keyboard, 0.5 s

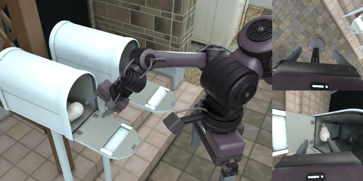R -146 683 749, -65 74 18, -71 -68 21, 66. L 141 465 341, 0 100 0, -22 0 98, 110. Camera 1835, 0 63 78, 100 0 0

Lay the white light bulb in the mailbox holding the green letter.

R> a45 f27 w30 k2 e8 l6 L> a1
